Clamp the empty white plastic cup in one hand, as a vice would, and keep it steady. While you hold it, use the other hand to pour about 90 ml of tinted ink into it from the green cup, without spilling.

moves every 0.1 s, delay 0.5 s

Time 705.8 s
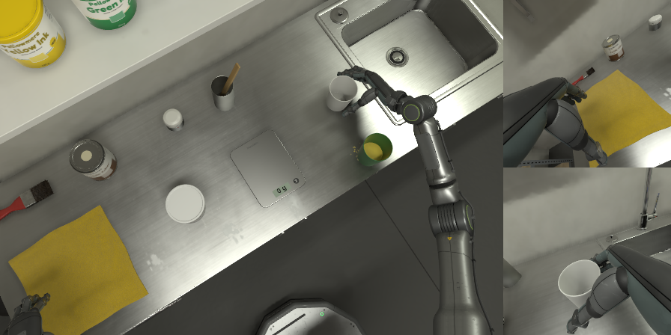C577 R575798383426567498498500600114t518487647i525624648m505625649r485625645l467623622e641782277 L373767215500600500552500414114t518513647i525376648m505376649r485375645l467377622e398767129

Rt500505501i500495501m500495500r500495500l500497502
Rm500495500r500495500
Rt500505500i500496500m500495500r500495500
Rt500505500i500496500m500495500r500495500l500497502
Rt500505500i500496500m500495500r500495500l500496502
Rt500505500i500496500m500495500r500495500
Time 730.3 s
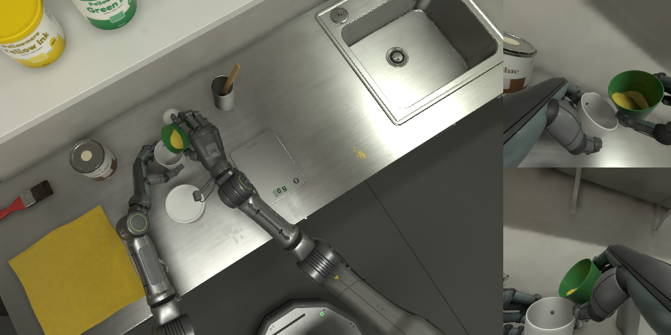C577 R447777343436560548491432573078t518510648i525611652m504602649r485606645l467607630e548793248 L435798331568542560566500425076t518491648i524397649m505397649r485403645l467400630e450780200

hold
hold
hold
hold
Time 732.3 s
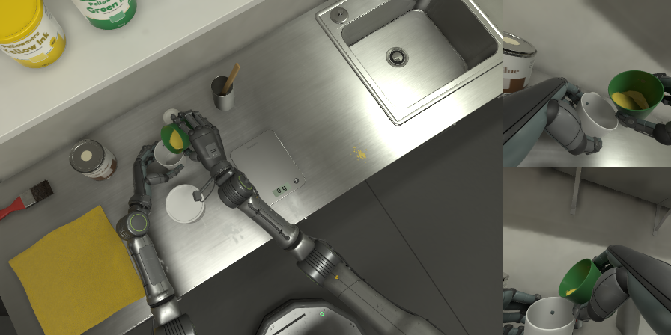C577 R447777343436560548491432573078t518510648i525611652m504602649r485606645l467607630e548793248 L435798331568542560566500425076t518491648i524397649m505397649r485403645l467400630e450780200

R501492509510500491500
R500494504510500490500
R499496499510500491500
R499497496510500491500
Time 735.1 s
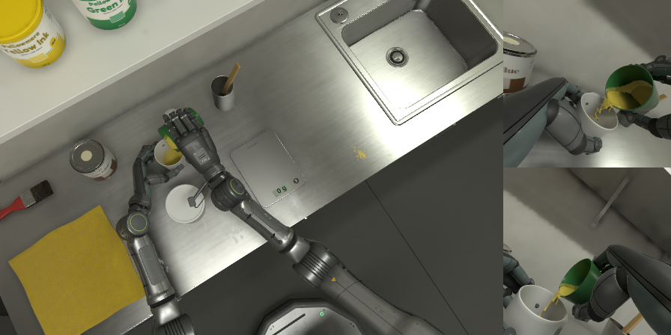C577 R446774344456558569465419547078t518510648i525611652m504602649r485606645l467607630e545791246 L435798331568542560566500425076t518491648i524397649m505397649r485403645l467400630e450780200

R502498498502500498500
R502498498503500497500
hold
hold
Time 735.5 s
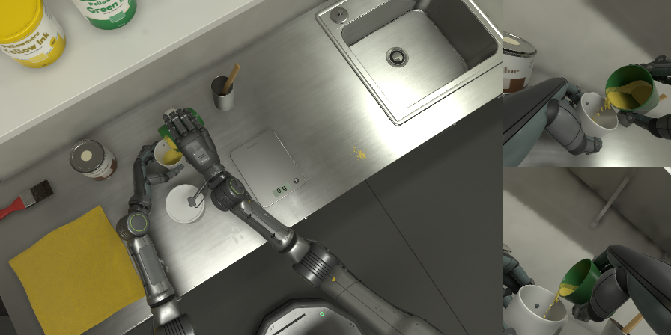C577 R446774344456558569465419547078t518510648i525611652m504602649r485606645l467607630e545791246 L435798331568542560566500425076t518491648i524397649m505397649r485403645l467400630e450780200

hold
hold
hold
hold
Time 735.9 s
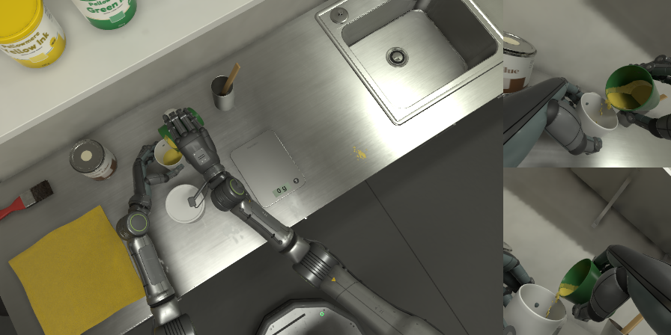C577 R446774344457558570464418545078t518510648i525611652m504602649r485606645l467607630e545791246 L435798331568542560566500425076t518491648i524397649m505397649r485403645l467400630e450780200

hold
hold
hold
Lt500480499i501511500
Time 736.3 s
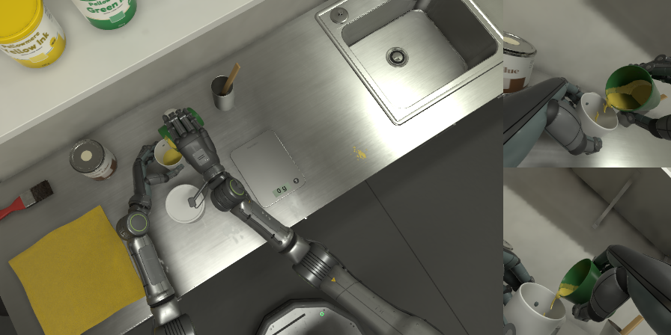C577 R446774344458557570463418544078t518510648i525611652m504602649r485606645l467607630e545791246 L435798331568542560566500425076t518491648i524397649m505397649r485403645l467400630e450780200

hold
hold
hold
R502497499
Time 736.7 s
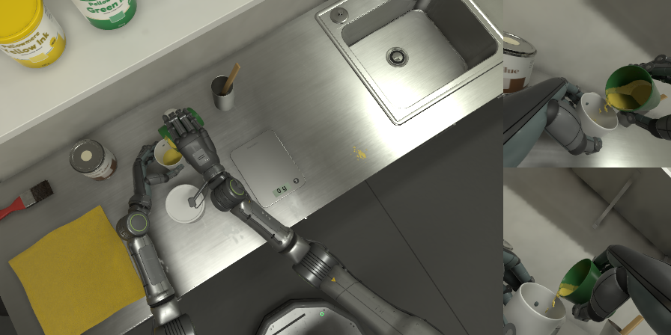C577 R446774344458557570463418545078t518510648i525611652m504602649r485606645l467607630e545791246 L435798331568542560566500425076t518491648i524397649m505397649r485403645l467400630e450780200

R501497499501500500500
hold
R503499500497500503500
R505500501492500508500
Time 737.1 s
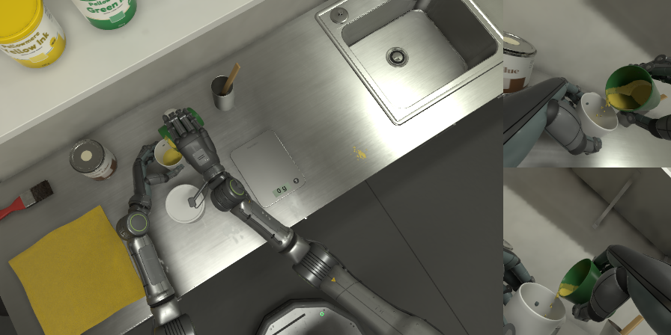C577 R446774344458557570463418545078t518510648i525611652m504602649r485606645l467607630e545791246 L435798331568542560566500425076t517491648i525397649m505397649r485403645l467400630e450780200

R507501503487500512500
R507501504484500515500
R507499505482500516500 Lt502480499r499502500
R507499505482500517500
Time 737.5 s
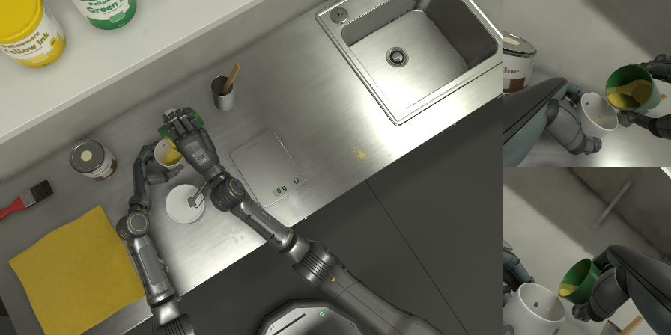C577 R446774344458557571463418544078t518510648i525611652m504602649r485606645l467607630e545791246 L435798331568542560566500425076t517491648i525397649m505397649r485403645l467400630e450780200

R507499504482500517500
R506500503482500517500
R508501505482500516500
R510502508482500516500
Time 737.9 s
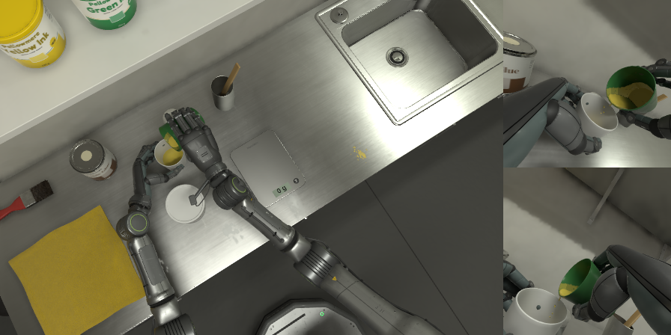C577 R447775345450560562474421555078t518510648i525611652m504602649r485606645l467607630e547791248 L435798331568542560566500425076t517491648i525397649m505397649r485403645l467400630e450780200

R512502510482500516500
R513503511482500517500
R513502512482500517500
R514501512482500517500
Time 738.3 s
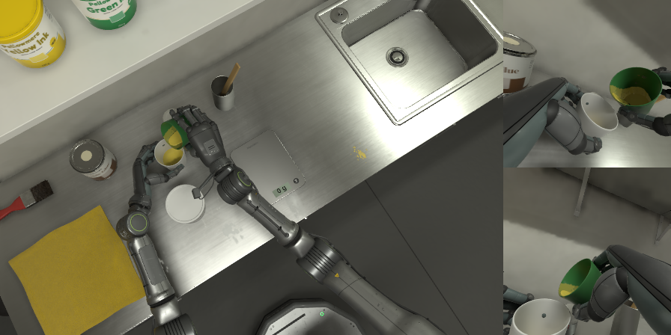C577 R448776346439561551487429569078t518510648i525611652m504602649r485606645l467607630e548790250 L435798331568542560566500425076t518491648i525397649m505397649r484403645l467400630e450780200

R513499511482500517500
R513498510483500516500
R511497508484500515500 Lt502480499i499511500r501502500
R513497506486500513500
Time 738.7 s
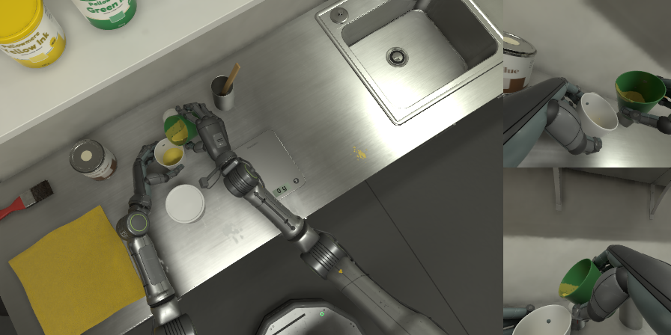C577 R451777349427557537501445584078t518510648i525611652m504602649r485606645l467607630e553790254 L435798331568542560566500425076t518491648i525397649m505397649r484403645l467400630e450780200

R521498503488499511500
R533499500490497508500
R549501497492495506500
R561503495494493504500
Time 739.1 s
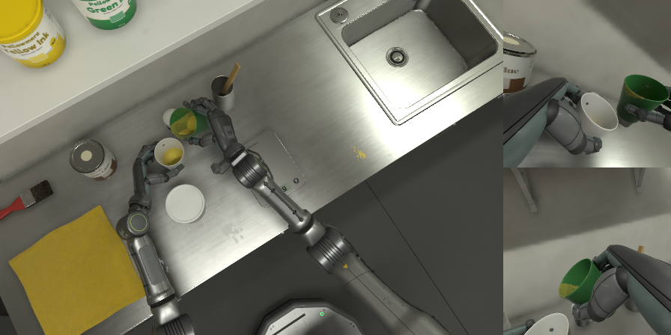C577 R454777352417549528509462592078t518510648i525611652m504602649r485606645l467607630e556790257 L435798331568542560566500425076t518491648i525397649m505397649r484403645l467400630e450780200

R569504493496493503500
R572504492497492502500
R572505491497492502500
R572505492497491502500
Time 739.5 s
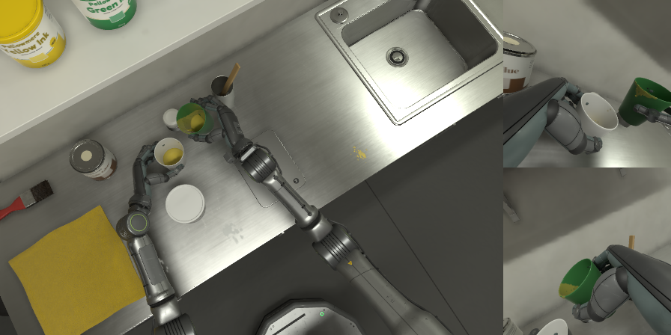C577 R461776354410540520512479597078t518510648i525611652m504602649r485606645l467607630e565794260 L435798331568542560566500425076t518491648i524397649m505397649r485403645l467400630e450780200

R572505492497491502500
R572505492497491502500
R572505491497491501500
R572505491497491501500
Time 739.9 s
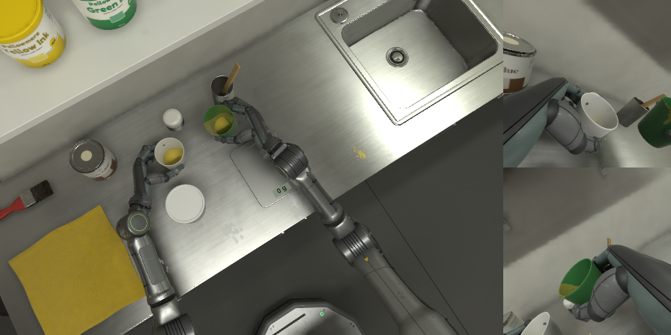C577 R480778352408538512506484599078t518510648i525611652m504602649r485606645l467607630e579802261 L435798331568542560566500425076t518491648i524397649m505397649r485403645l467400630e450780200

R572504491497491501500
R572504491497492502500
R572504492497492502500
R572505492497492502500
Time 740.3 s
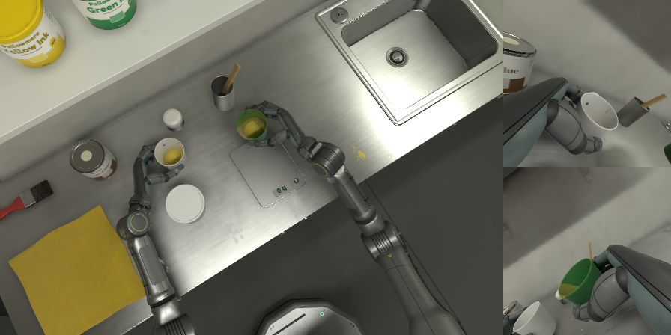C577 R503780348407536503498488599078t518510648i525611652m504602649r485606645l467607630e602807263 L435798331568542560566500425076t518491648i524397649m505397649r485403645l467400630e450779200

R572505492497492502500
R572505492497492502500
R572505492497492502500
R572504492497492502500
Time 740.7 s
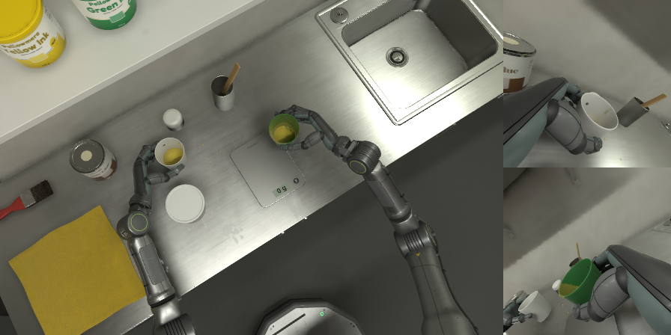C577 R526782345406534493489491599078t518510648i525611652m504602649r485606645l467607630e628806263 L436798332568543560566500425076t518491648i524397649m505397649r485403645l467400630e450779200

R572504492497492502500
R571505492497492502500
R570507492497492502500
R567510492498492502500
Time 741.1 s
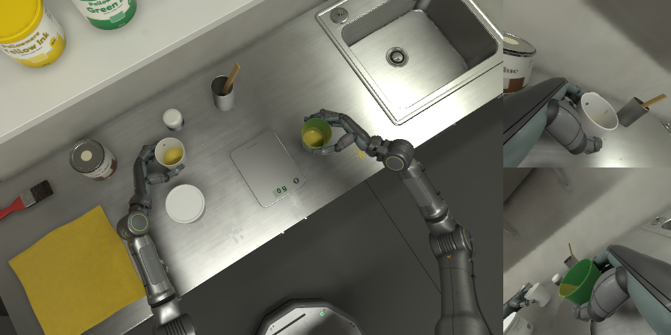C577 R549784342407532483481495598078t518510648i525611652m504602649r485606645l467607630e652801260 L436798332568543560566500425076t518491648i524397649m505397649r485403645l467400630e450779200

R557515493498494501500
R545520494499495501500
R528523496
R514523497
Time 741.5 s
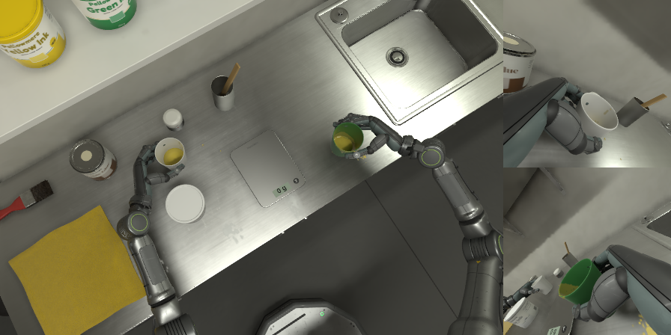C577 R576786338408529473471498596078t518510648i525611652m504602649r485606645l467607630e675789254 L436798331568543560566500425076t518491648i524397649m505397649r485403645l467400630e450779200

R504519498 L500501497
R501515498 L500503497
hold
L501501497
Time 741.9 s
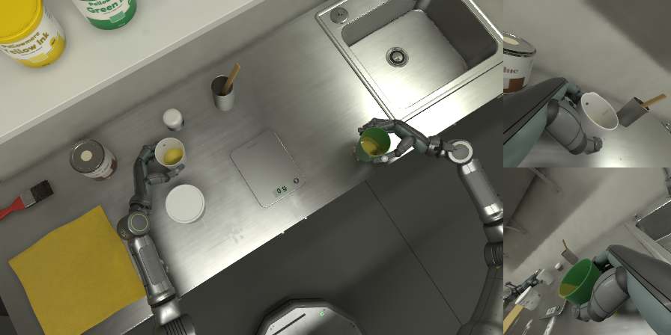C577 R594792336410526466465500594078t518510648i525611652m504602649r485606645l467607630e682786250 L436798331568543560566500425076t518491648i524397649m505397649r485403645l467400630e450779200

R500500498
hold
hold
hold
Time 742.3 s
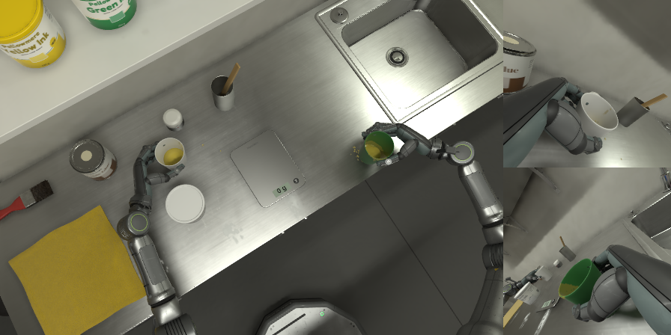C577 R596798336410526465464500593078t518510648i525611652m504602649r485606645l467607630e681789249 L435799331568543560566500425076t518491648i524397649m505397649r485403645l467400630e450779200

hold
hold
R498498498 L499498496
Lt500480499m501506500
